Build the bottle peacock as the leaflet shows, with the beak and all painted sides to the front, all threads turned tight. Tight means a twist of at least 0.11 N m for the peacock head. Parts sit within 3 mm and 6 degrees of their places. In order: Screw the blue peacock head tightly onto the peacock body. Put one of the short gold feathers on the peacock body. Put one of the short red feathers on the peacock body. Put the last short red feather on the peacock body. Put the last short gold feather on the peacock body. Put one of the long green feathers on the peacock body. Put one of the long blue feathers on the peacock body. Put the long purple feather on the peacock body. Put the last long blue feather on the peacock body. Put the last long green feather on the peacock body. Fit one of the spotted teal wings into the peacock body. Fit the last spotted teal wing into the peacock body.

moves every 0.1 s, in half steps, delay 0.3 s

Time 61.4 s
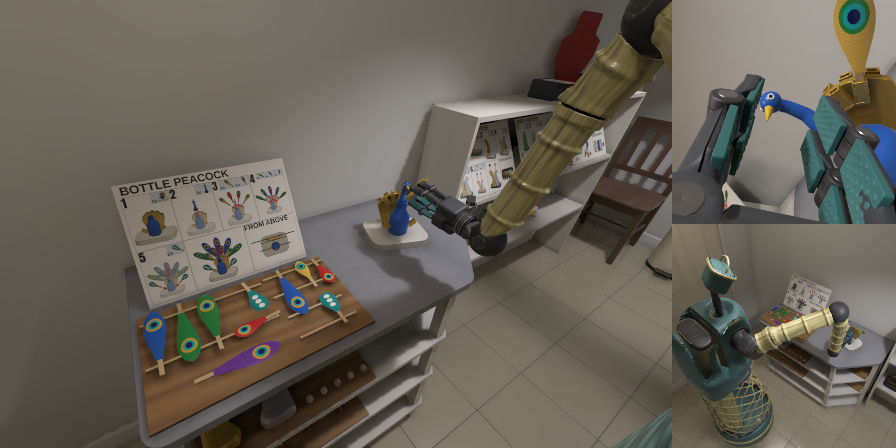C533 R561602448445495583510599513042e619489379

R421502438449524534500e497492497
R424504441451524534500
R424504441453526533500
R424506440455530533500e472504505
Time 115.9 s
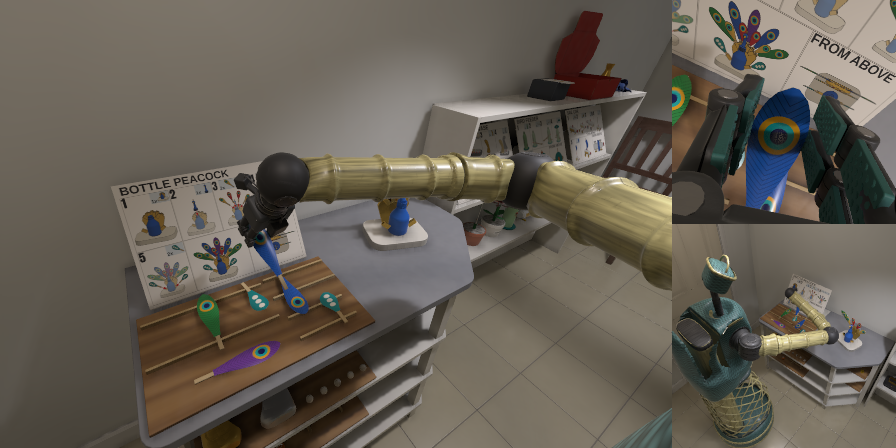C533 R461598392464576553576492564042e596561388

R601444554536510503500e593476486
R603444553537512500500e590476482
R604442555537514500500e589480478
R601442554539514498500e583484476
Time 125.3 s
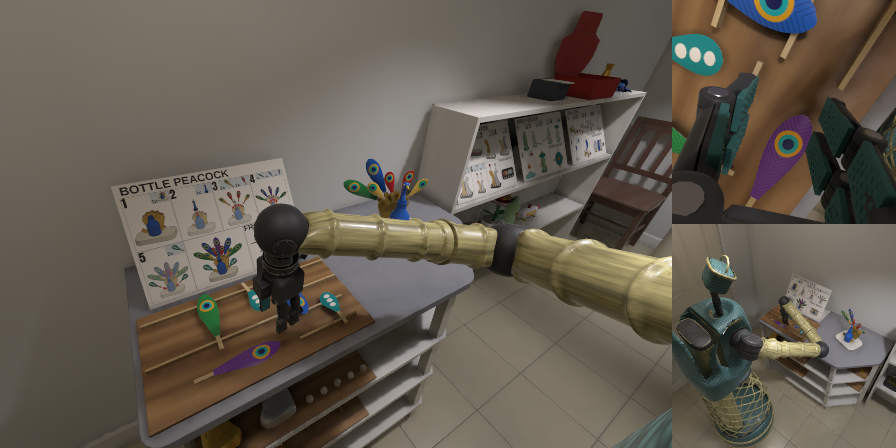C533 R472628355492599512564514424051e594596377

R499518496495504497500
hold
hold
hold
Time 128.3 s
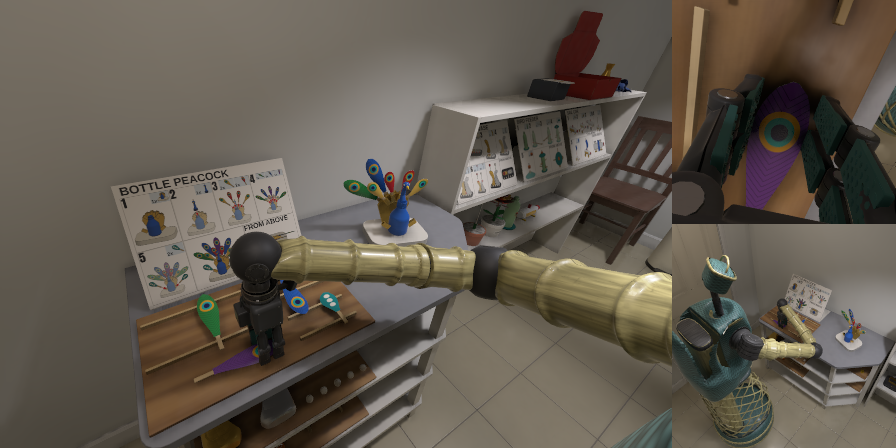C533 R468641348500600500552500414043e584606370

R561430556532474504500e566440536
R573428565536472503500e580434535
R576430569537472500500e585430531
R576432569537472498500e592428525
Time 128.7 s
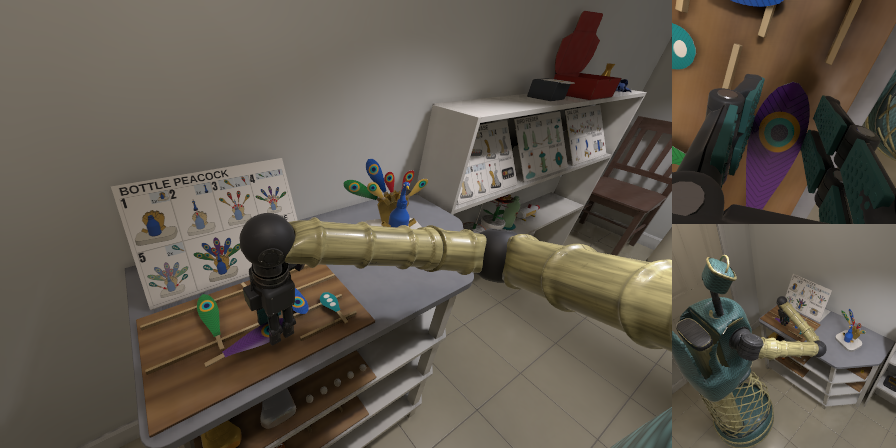C533 R474629354496599514561514422043e588599375

R576432569536474497500e591430517
R576432569538476494500e592432511
R576434569540476494500
R576434569539476492500
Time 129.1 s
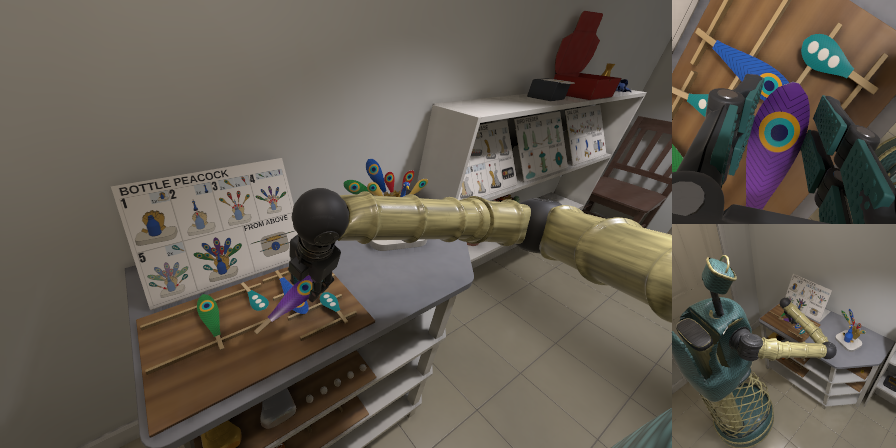C533 R491613370490591540576533444043e608583382

R576432569539478490500
R576434569541480489500
R579436570541480489500e605456468
R579434570540482487500
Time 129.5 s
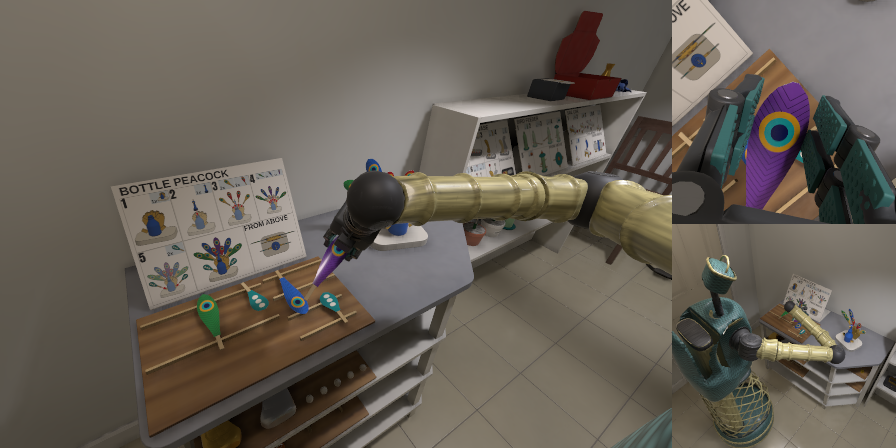C533 R508598385485576563586542470043e630568383

R576434569542484487500
R576436567541486485500
R576434567541488483500
R576434569543488482500
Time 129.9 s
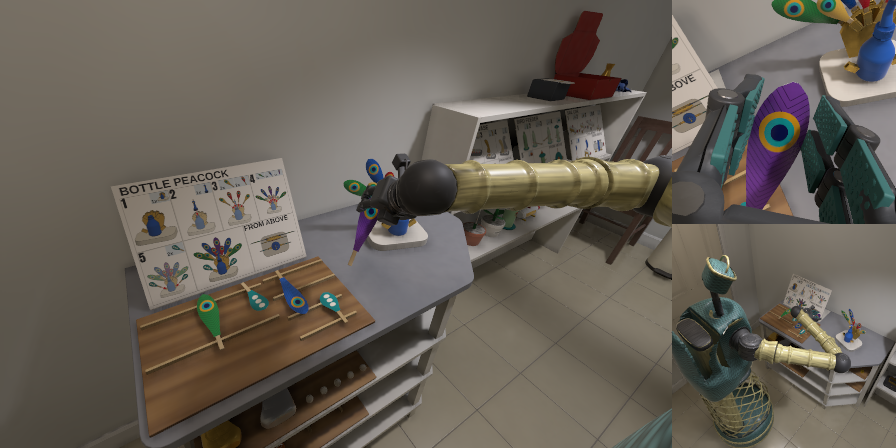C533 R526583401480556581592538496043e653557376

R577434571543490482500
R575434571543492482500e579484440
R573438572541494483500e567494441
R561448567537496484500e552494453
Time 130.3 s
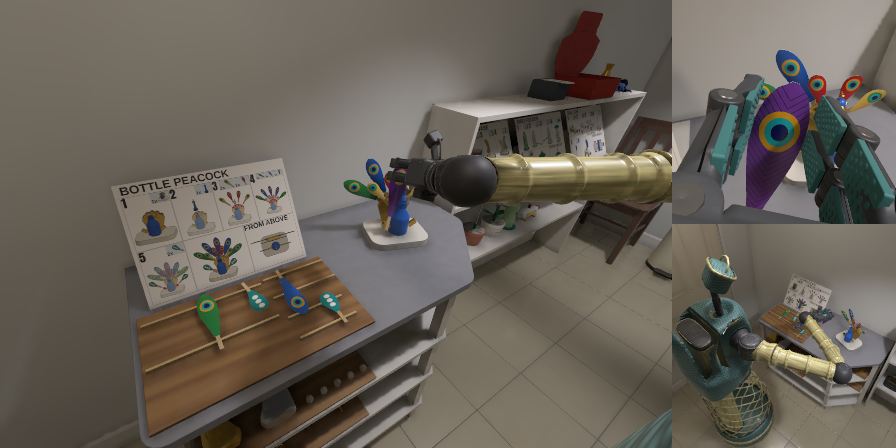C533 R543569417478530593596523516043e674548365

R546462556530498488500
R526478543521500492500
R511490532511500495500
R502498516
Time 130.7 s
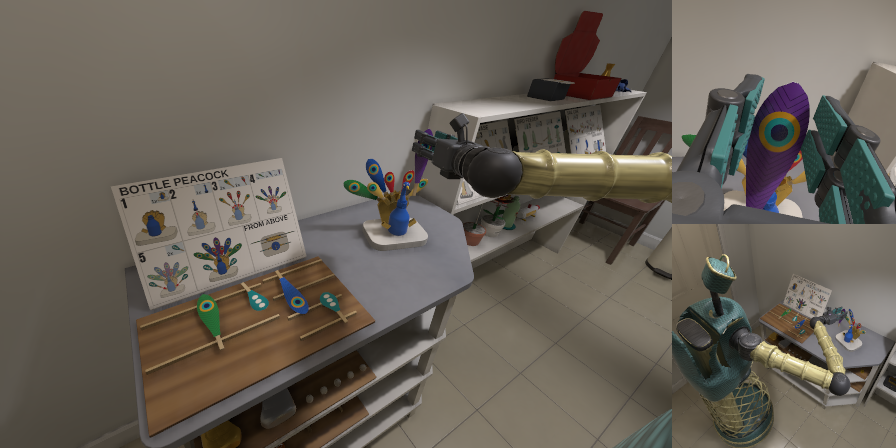C533 R558556432476506597597505524043e689545353

R501498504
hold
hold
hold
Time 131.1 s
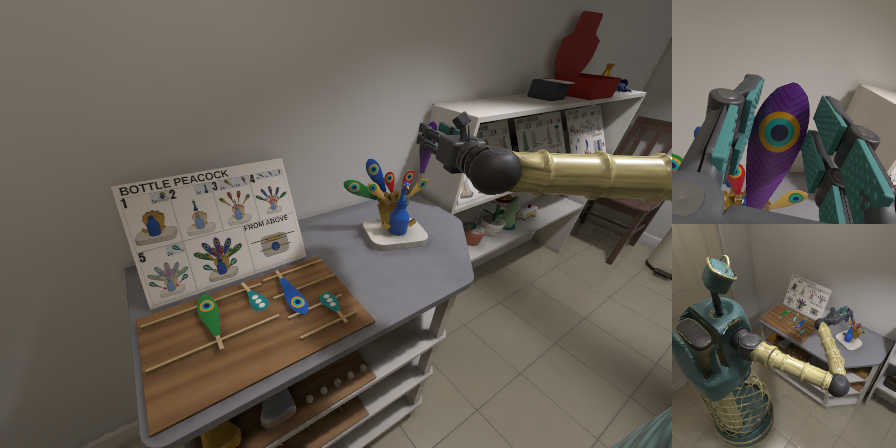C533 R561554438476500597597500524043e691545351

hold
R498498499
R495498497
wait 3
R494502524
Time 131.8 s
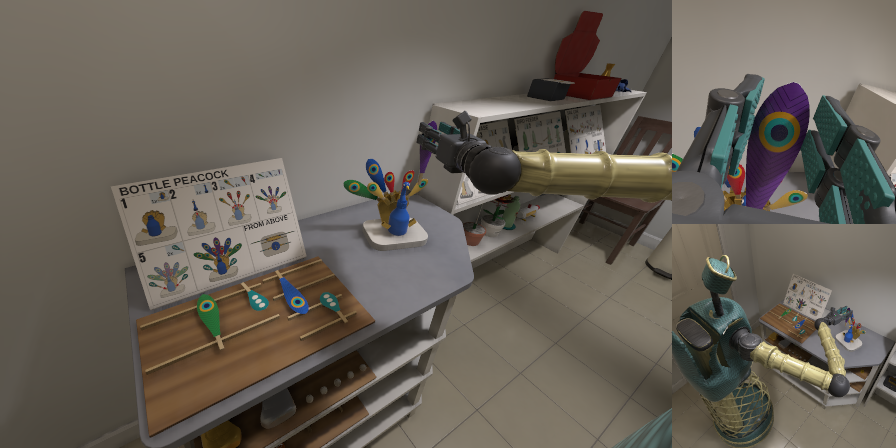C533 R560554438476500597597500524043e691545351

R486506549
R480506565
R480502572
R480498574502498499500
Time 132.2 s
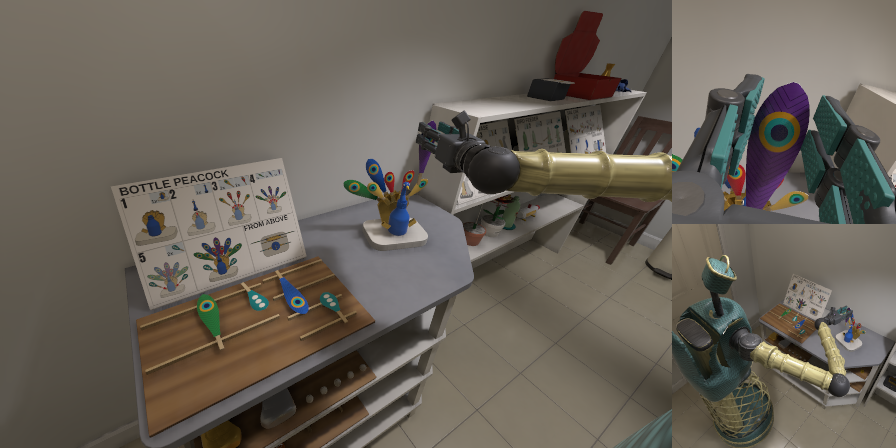C533 R560554440476500597597500524043e690545352

R480500572
R480506572e464512528
R481516569
R487530551
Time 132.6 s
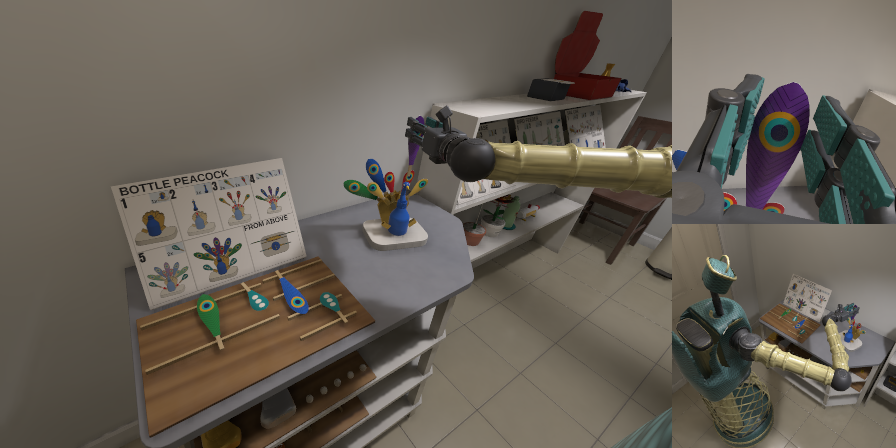C533 R556555456476499597597500524043e683546358

R492542531
R495554514
R497562505
R496556501
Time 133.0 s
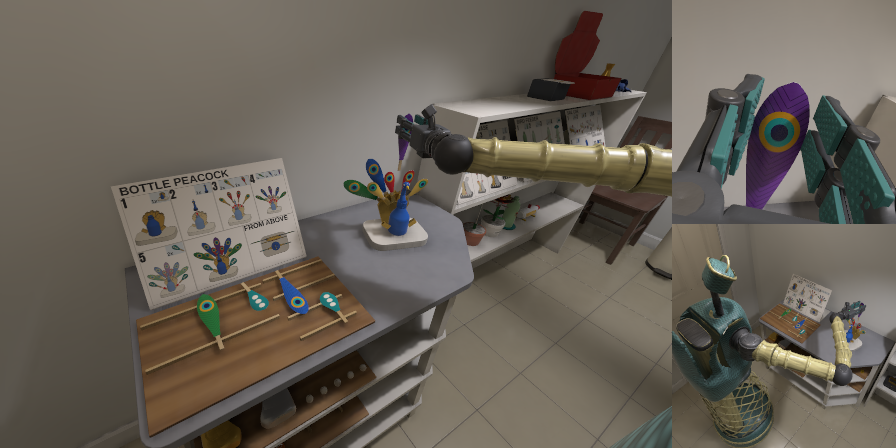C533 R552559470476499597597500524043e676548364

R498542501
R499528498
R499516498
R499506498
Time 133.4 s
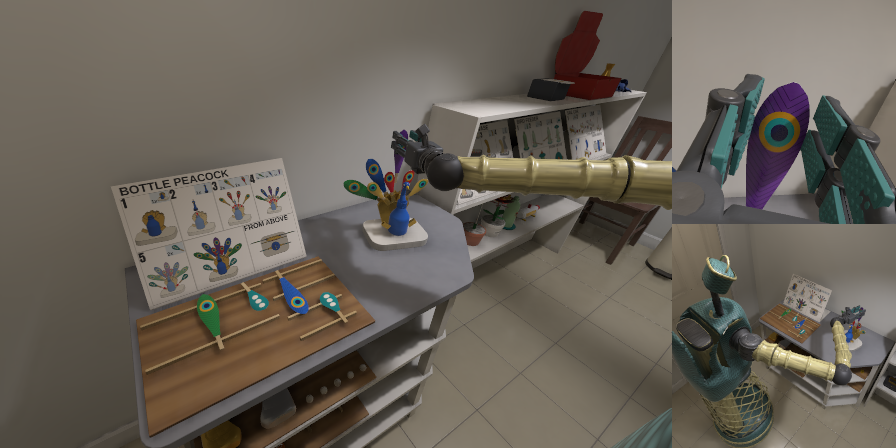C533 R552571473476499597597500524043e673552365

hold
hold
hold
hold
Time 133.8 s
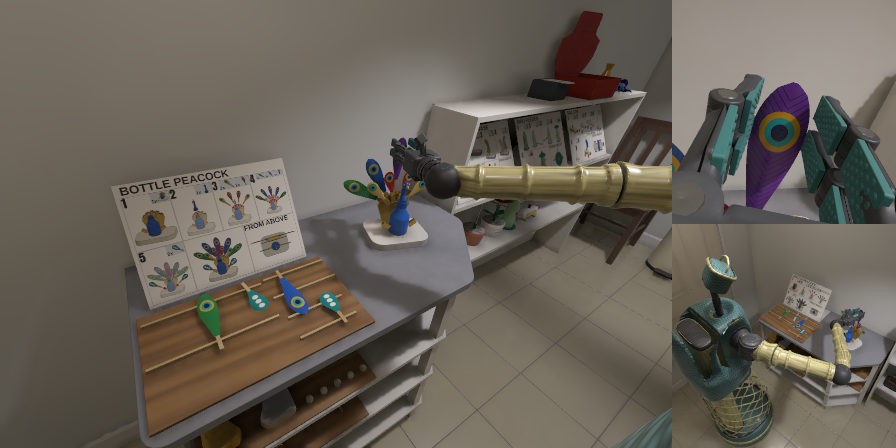C533 R552576473476499597597500524043e673553366

R498500499
R498504499
R499508498
R499510498
R499510498
R498500501
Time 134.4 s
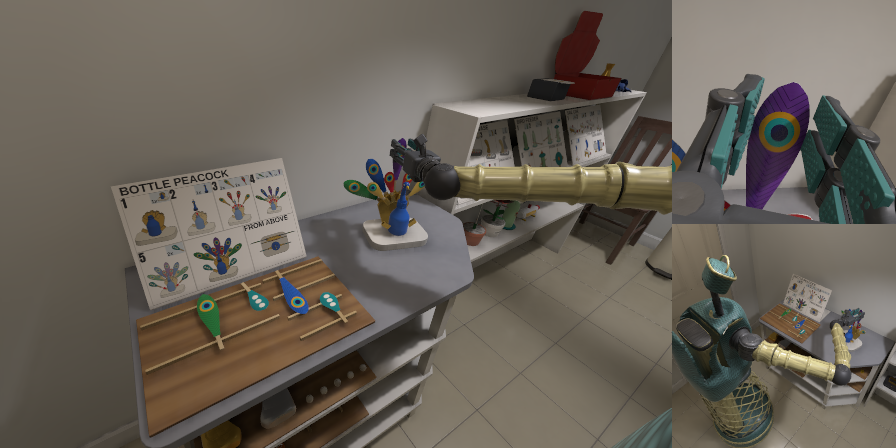C533 R552576472476499597597500524043e673554366

hold
hold
hold
R499500498
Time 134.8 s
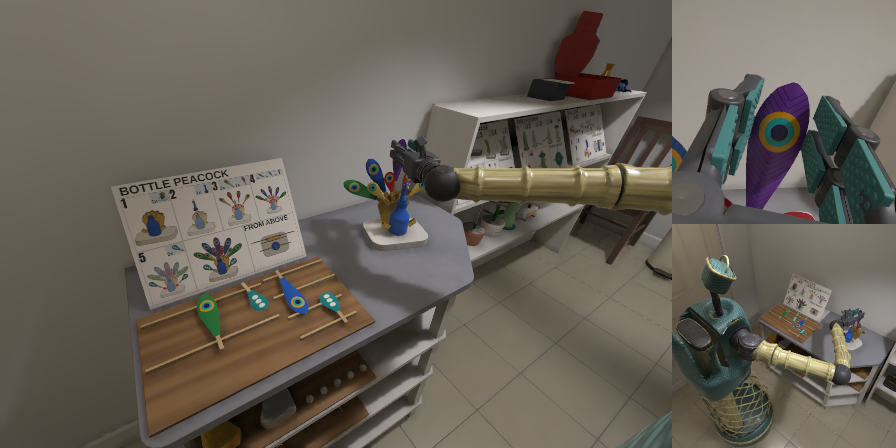C533 R552577472476499597597500524043e672554366

hold
R499498498
R499494498
R499492498
R499496496
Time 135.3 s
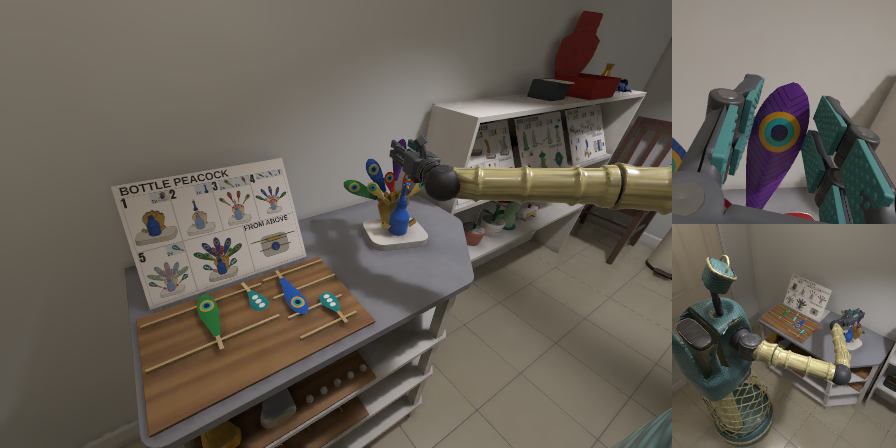C533 R552577472476499597597500524043e673554366

R501502496
R501508496
R499510498
R498510499
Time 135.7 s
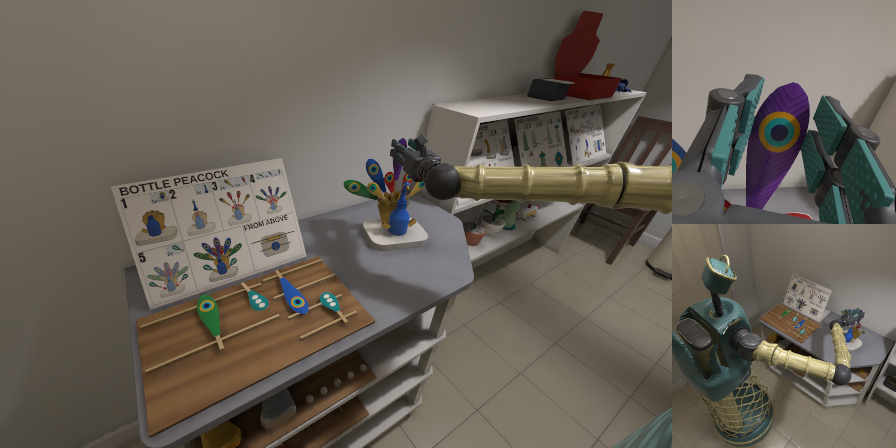C533 R552576472476499597597500524043e673553365

R498510499
R499510498
R499510498
R498510499
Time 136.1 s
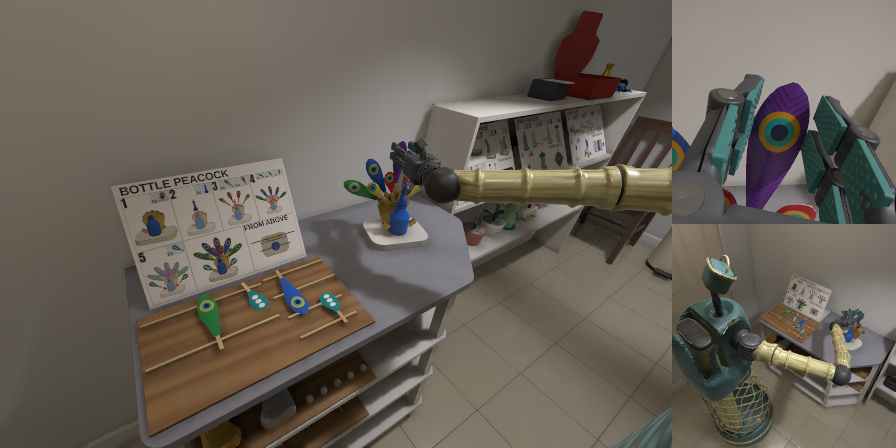C533 R552578472476499597597500524043e673554365

R498510499
R500510500
R500510500
R498510499
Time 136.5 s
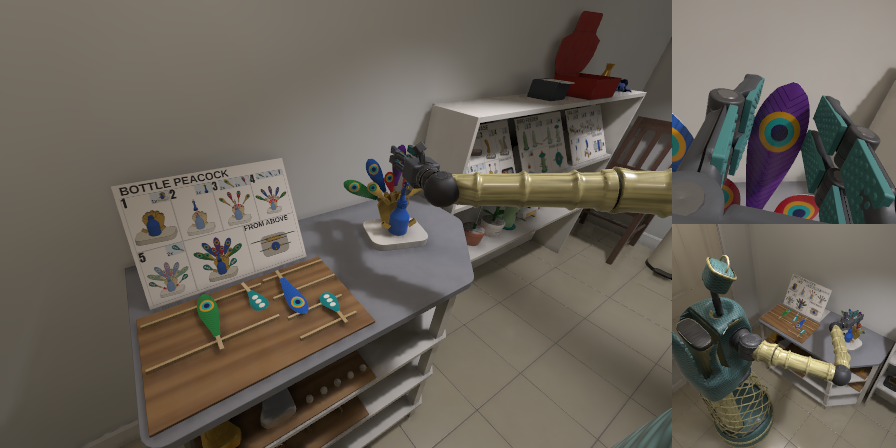C533 R552581472476499597597500524043e672555366

R498510499
R499508498
R499498498
R498498501
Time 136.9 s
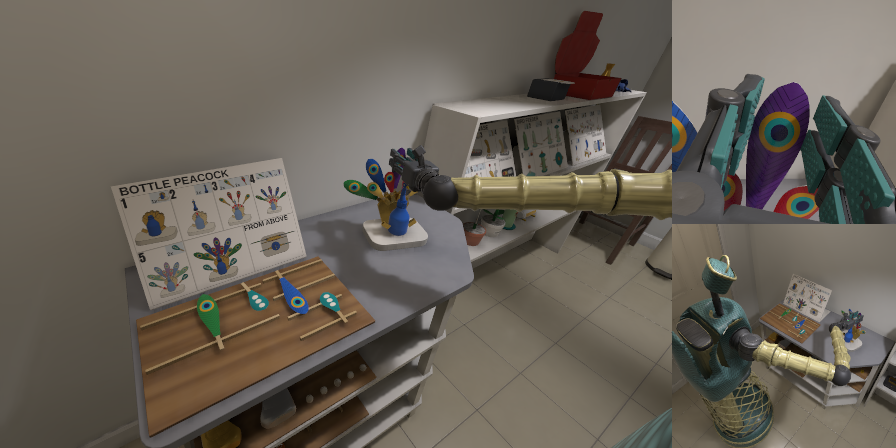C533 R552583472476499597597500524043e672556366

hold
hold
hold
hold
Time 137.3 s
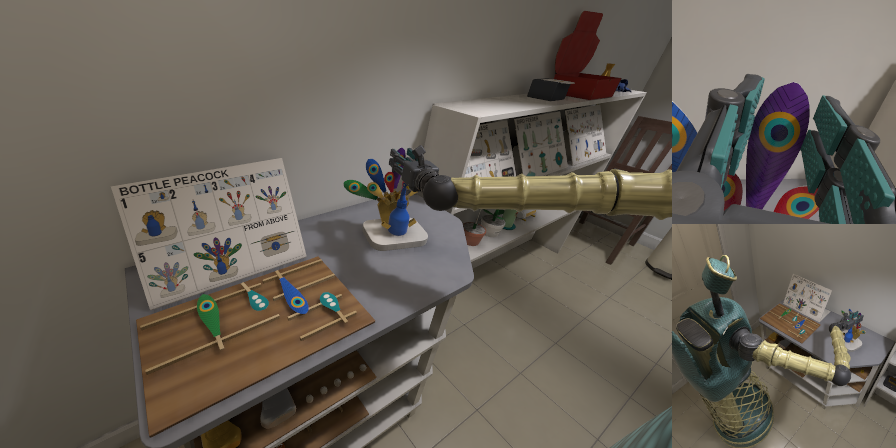C533 R552583472476499597597500524043e672556366

R500500500500500500510
R499500498500500500508
hold
hold
R498496494499500498500
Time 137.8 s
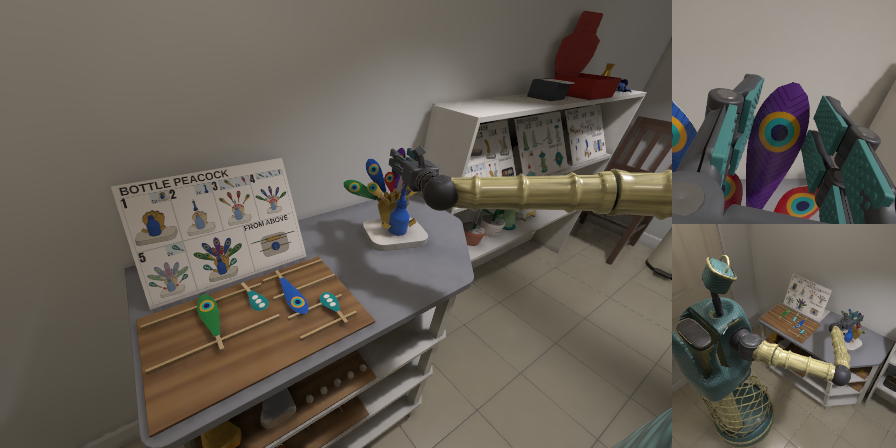C533 R552583472476499597597500524049e672556366

R498494476501494487500
R492496455501488473500
R477506436503482456500
R458520426504474443500
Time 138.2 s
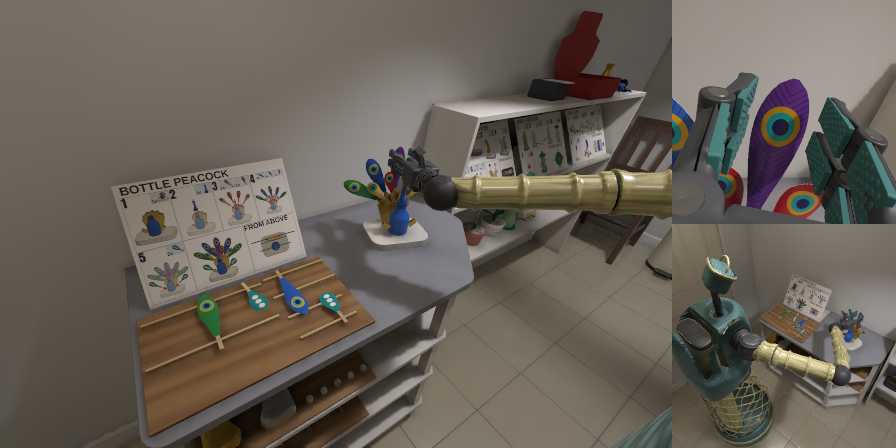C533 R552583471475500597597498525051e672555366

R451528426504470439500
R450532428503468441500
R448532429503466441500
R447532431503464441500
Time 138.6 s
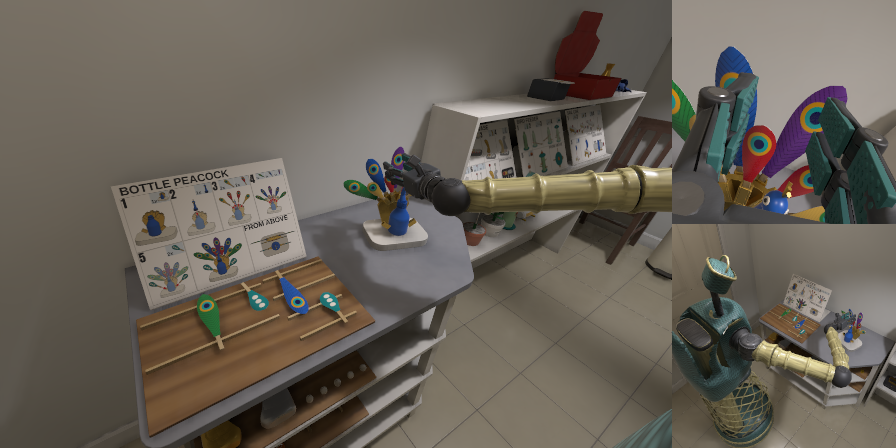C533 R546586456461509592585464539051e677550363

R447532433502464444500e487466512
R448532435502462446500
R450532435502460446500
R451532434502458446500
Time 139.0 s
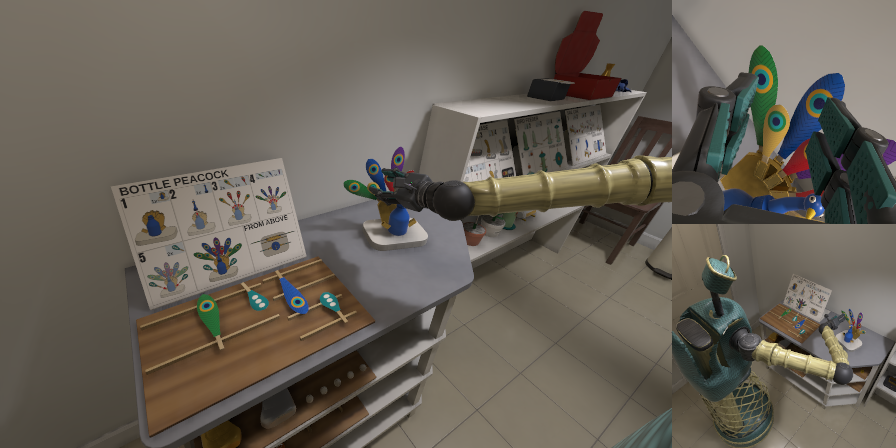C533 R534593441447527580548432555051e677544364

R450532435500458446500
R448532435501456448500
R448532435501454448500
R452532436501454450500e405394531
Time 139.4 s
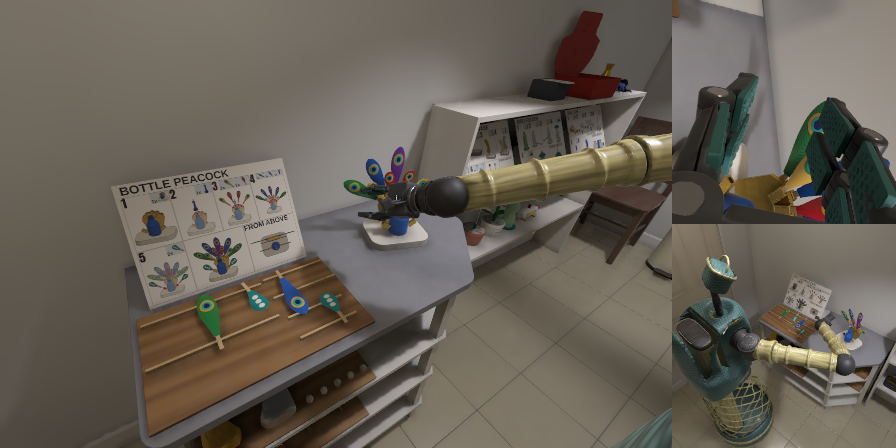C533 R524601427441549564499420560051e671533368

R452532436501452450500e387390528
R453532438500452452500e382404523
R453530440500452454500e383424519
R454532438498450455500e376432514
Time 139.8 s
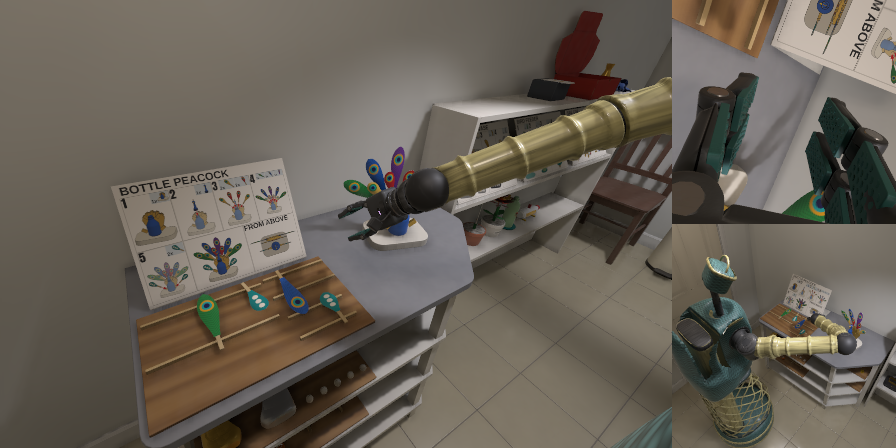C533 R513608412444570545450429549051e654514375

R454534436499450457500e359426506
R450534435499448459500e347428499
R450534435499446459500e352450496
R451534434498444461500e369478498
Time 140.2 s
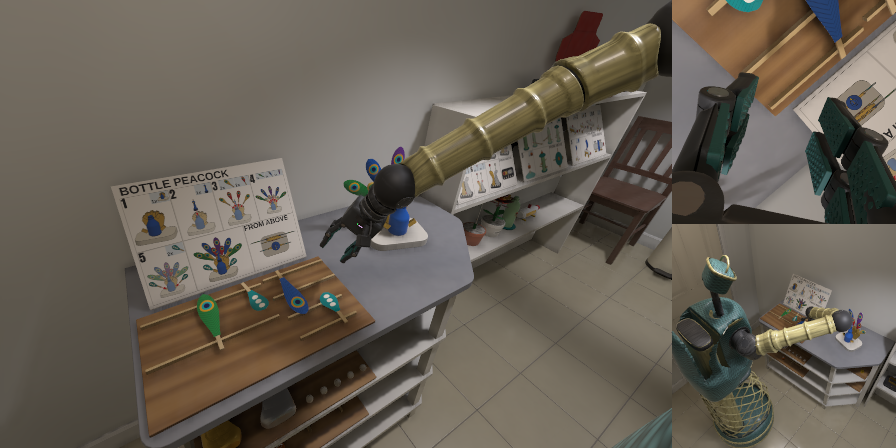C533 R503615399458587526415452523051e629497379

R453538434497442464500e380504501
R453540438497444466500e389522503
R459542447499450471500
R469540461498458478500
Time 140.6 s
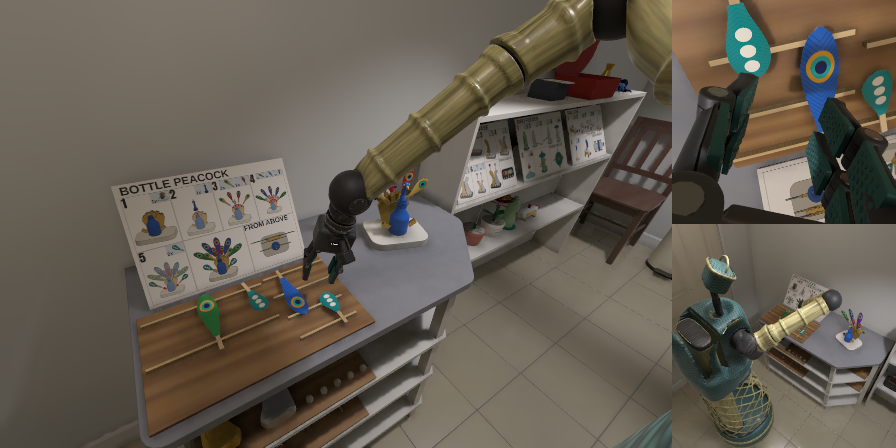C533 R492623384478597512403480484051e597486379

R484534477498472484500
R496528493498484492500
R499516498499492498500
hold
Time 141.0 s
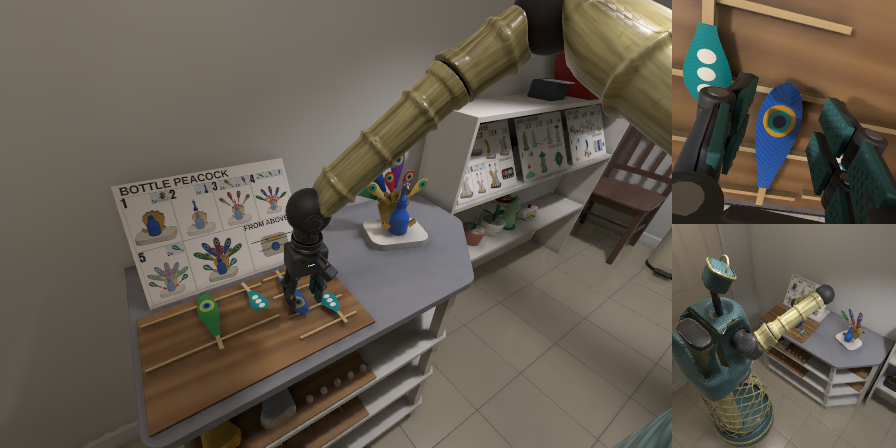C533 R484632374495600505413498451051e577492380

hold
hold
hold
hold
